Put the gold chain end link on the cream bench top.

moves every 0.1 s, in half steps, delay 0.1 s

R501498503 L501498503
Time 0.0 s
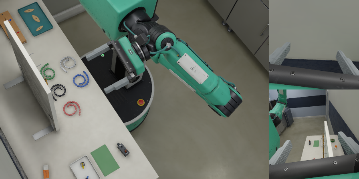C564 R422786477561516422423492437110e390863557 L505742373415522453453504588110e618793381

B495500500
B483500500
B467500500
B454500500
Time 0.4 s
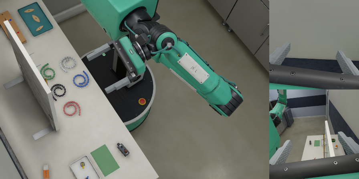C564 R424787478561516423423493437110e392863559 L506743375415522453453504588110e620793383

R513494513 B447500500
B445500499
B450500499
B461500500
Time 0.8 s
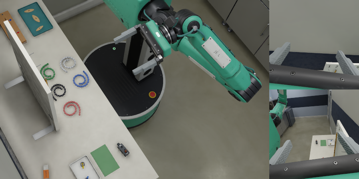C564 R444786494561516422422492437110e409863572 L527742390414521453453504588110e636793395

B476500500
L493502496
hold
hold
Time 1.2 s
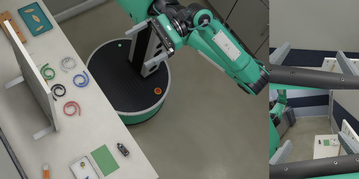C564 R450786499561516422422492437110e418863579 L533742395414522453453504588110e645793402

hold
hold
R508496507 L505510508
L493530503502500501500
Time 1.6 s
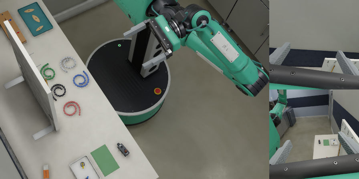C564 R449786498561516422422492437110e418863579 L532742394414522453453504588110e645793402

L482554499504502500500
R497500501 L478572498504502500460
L471590501505502499460
L465600504507502497460
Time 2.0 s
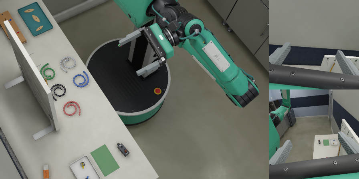C564 R449786498561516422422492437110e418863579 L528755394414523454454502589097e639805396

L456602506508504495460
L449600507509504494460
L443596510508504491500
L441588513508502491500
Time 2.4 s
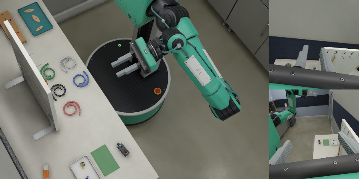C564 R449786498561516422422492437110e418863579 L518777394414528458456498590028e629823389

L452566513508502491500
L469544509506500494500e557392532
L477532507505500496500e564356548
L479530508503502495500e543354549
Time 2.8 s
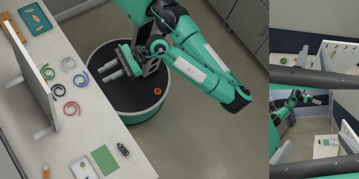C564 R449786498561516422422492437110e418863579 L508791395415535460456496590028e635812392

L473530509504502493500e514372534
L463538510507500492500e485364528
L450550514508500491500e451344527
L438558521507500488500e418340520
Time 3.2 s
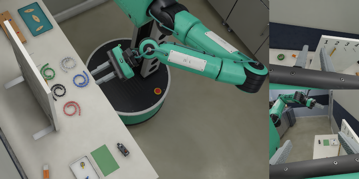C564 R449786498561516422422492437110e418863579 L501799397417541462456495590028e639783400

L429562529508498484500e383362504
L423564535509498482500
L420566540509496482500e345426478
L420564543507494481500e338440486
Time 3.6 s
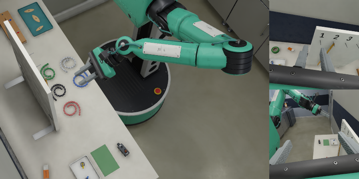C564 R449786499561516422422492437110e418863579 L488811402422551463455495589028e617755402

L422560548507492481500e335464487
L426554553507490481500e345496481
L438546552505490484500e366518477
L454538542503492488500e392526481
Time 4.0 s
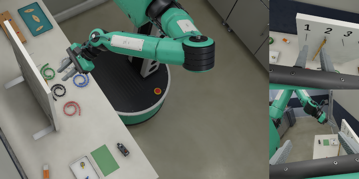C564 R449786499561516422422492437110e418863579 L469826413434565462448497585028e584747399

R504498500 L470526531501494491500e424522487
L484516518501496494500e452516494
L494504510e478508498
hold
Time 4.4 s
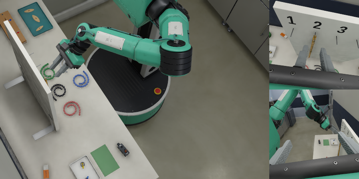C564 R449786499561516422422492437110e418863579 L463831419440570460444500583028e567751396

hold
hold
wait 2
L504498500
L505496499
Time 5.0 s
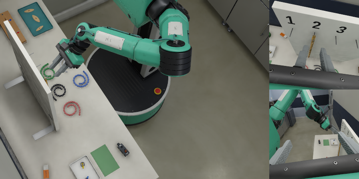C564 R449786499561516422422492437110e418863579 L463831419440569460445500583028e566751396

hold
hold
hold
L495504497e491512492
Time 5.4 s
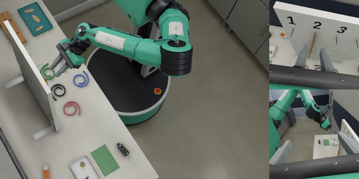C564 R449786499561516422422492437110e418863579 L463831419440569460445500583028e567751396

L487508490e486524485
L482512484e483534478
L478512482498502499492e483530482
L478512482
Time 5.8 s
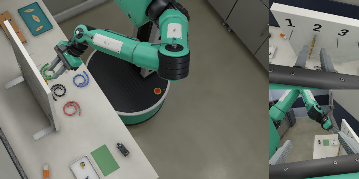C564 R449786499561516422422492437110e418863579 L460832417440569460444500583028e565755393

L479510485
L484508488
L487506490
hold
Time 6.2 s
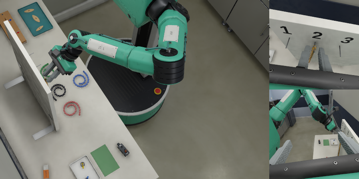C564 R449786499561516422422492437110e418863579 L455835414440570460445501584020e562758392

hold
hold
L502498501500500500480
L502498501
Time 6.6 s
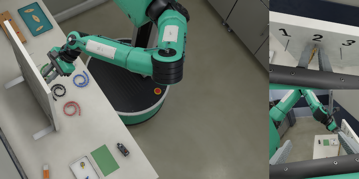C564 R449786499561516422422492437110e418863579 L455836413440570460445501584020e561758392

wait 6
L503498502
hold
hold
hold
L509498508
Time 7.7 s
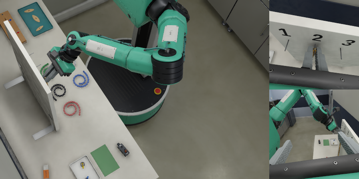C564 R449786499561516422422492437110e418863579 L455835413440570460445501584007e561758392

L519496514
L526494518
L531494519e514502497
L535496516
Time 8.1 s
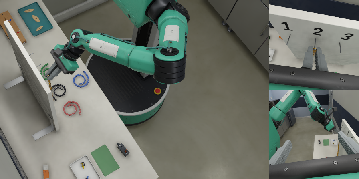C564 R449786499561516422422492437110e418863579 L457835415440569460445501584007e563757393

L543498510
L558506489
L571516468502500497500e578530475
L580526448506502494500
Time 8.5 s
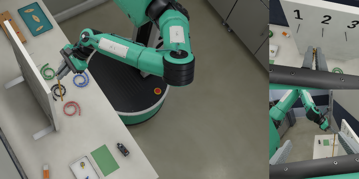C564 R449786499561516422422492437110e418863579 L466835416440570460445501584007e570758391

L582534438507504488500
L581542437508504486500e601550484
L572550439509504485500e590554487
L560566443511506481500e563554489
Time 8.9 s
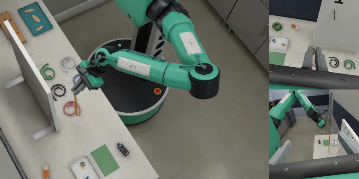C564 R449786498561516422422492437110e418863579 L483842403444575465447501585007e593768386

L548580447511506478500
L529590457511506478500
L512588465511506481500
L498576473510506483500e454508486
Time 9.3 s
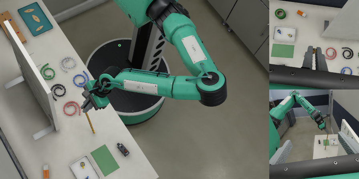C564 R449786498561516422422492437110e418863579 L493861391456586475452501588007e601777384

L494556480507504488500e452508490
L495530490504502493500e471500494
Le485500498
hold
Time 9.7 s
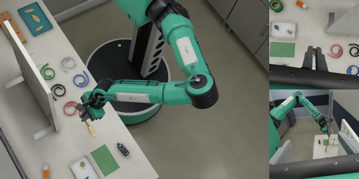C564 R449786498561516422422492437110e418863579 L492872387462591481454500589007e594778382

hold
hold
hold
hold
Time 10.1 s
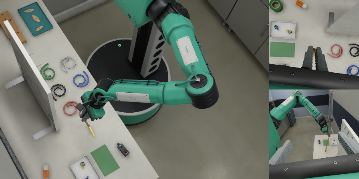C564 R449786498561516422422492437110e418863579 L492872387462591481454500589007e594778382

L499498502
hold
hold
hold
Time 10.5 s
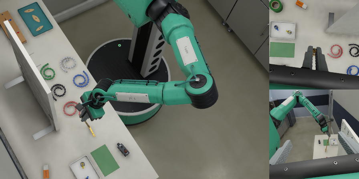C564 R449786498561516422422492437110e418863579 L491872387462591481454500589007e593778382

hold
hold
R501502503 L502502501
R501514503e499518497 L502514501e496516500
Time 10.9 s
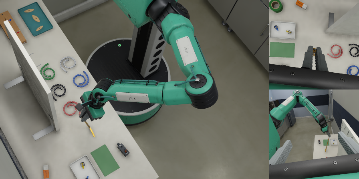C564 R449786498561516422422492437110e418863579 L491872387462590481454500589007e593778382

R503532502e499534497 L501530503e496534500
R502546501e501548498 L501544503e494546499
R501554503e507554504 L502552501e490546497
R501548503e505550503 L502548501e492544498
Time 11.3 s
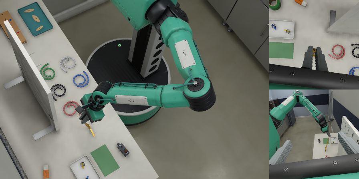C564 R449794498561516422422492437110e418869579 L491880387462591481454500589007e593784382

R502540504e500542500 L502540504e496540500
R503538502e499540497 L502536504e496540500
R502538501e499540497 L502536501e496540500
R502538501e499540497 L502536501e496540500
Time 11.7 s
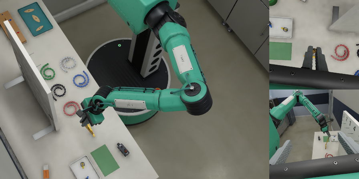C564 R449804499561516422422492437110e419879580 L491889387462590481454500589007e593793382

R501538503e498540499 L502538501e496540500
R501532503e496536495 L501532503e499540502
R501516503e492522493 L501516503e499528502
hold
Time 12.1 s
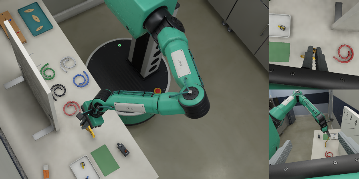C564 R449811498561516422422492437110e418887579 L491897387462591481454500589007e593801382

L502498501
hold
hold
hold
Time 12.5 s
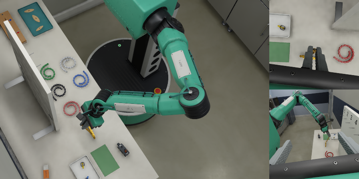C564 R449811499561516422422492437110e418888579 L491897387462590481454500589007e593803382

hold
hold
hold
L498514496501502498500
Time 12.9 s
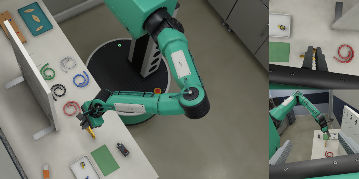C564 R449811498561516422422492437110e418888579 L491897387462591481454500589007e593803382

L494532491501502494500
L489554484502502492500
L483566478505502491500e428494496
L475576471504504493500
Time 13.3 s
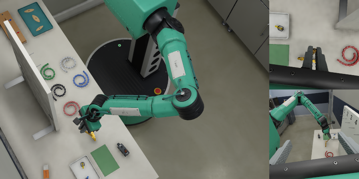C564 R449811498561516422422492437110e418888579 L489905384466592483455500589007e588803381

L470574465501502494500
L470568465
L470554468500500500500
L474538473
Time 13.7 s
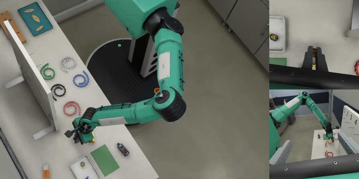C564 R449811498561516422422492437110e418888579 L483921377470594485456500590007e572807380

L480526476e457512502
L483516482e458496507
L488512488e463496508
Le475496506
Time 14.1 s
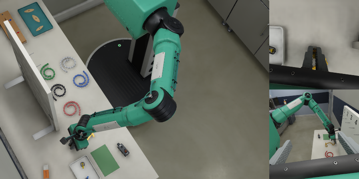C564 R449811499561516422422492437110e418888579 L478926372469594485457500590007e563809380

hold
L502500501
hold
L502498501500500500524
hold
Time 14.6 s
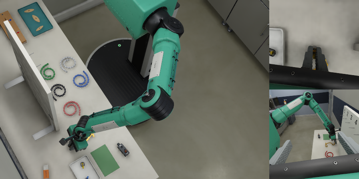C564 R449811499561516422422492437110e418888579 L478927372469594485457500590007e561808381

hold
hold
L501494503
L504476505
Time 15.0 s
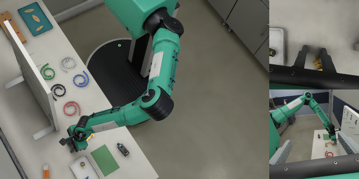C564 R449811499561516422422492437110e418888579 L478927372469594485457500590031e561808381

L510452506
L515426509
L519410511
L519408511
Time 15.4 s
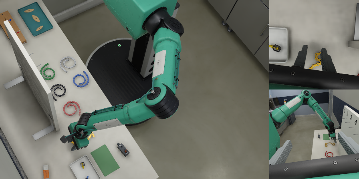C564 R449811498561516422422492437110e418888579 L479918373469594485457500590031e566803382

L520418510
L515436509
R502500501 L510456506
L505476503
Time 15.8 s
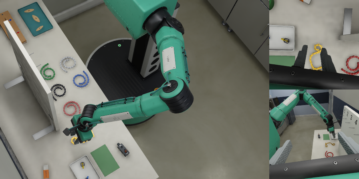C564 R449811499561516422422492437110e418888579 L483901375469594485457500590031e577795384

L503492502
hold
hold
hold
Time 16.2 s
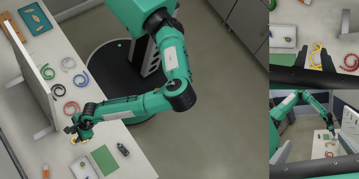C564 R449811498561516422422492437110e418888579 L484898375469594485457500590031e578794385

hold
hold
hold
hold
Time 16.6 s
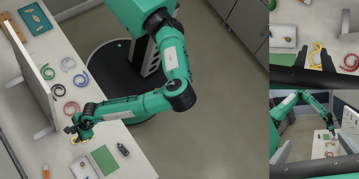C564 R449811499561516422422492437110e418888579 L484898375469594485457500590031e578794385

hold
hold
hold
hold
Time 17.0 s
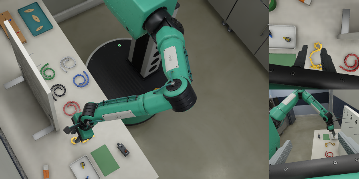C564 R449811499561516422422492437110e418888579 L484898375469594485457500590031e578794385

done
